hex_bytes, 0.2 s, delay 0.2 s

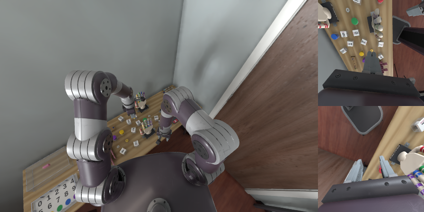R 35 777 296, 0 100 0, -96 0 28, 49. L -179 629 396, 0 100 -3, 28 -3 -96, 1. Base. Camera 940, 0 79 61, 100 0 0

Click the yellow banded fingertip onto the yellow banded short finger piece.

7FF7FC7FC8008008007938728AE8187FE80B6DBFFF800800800
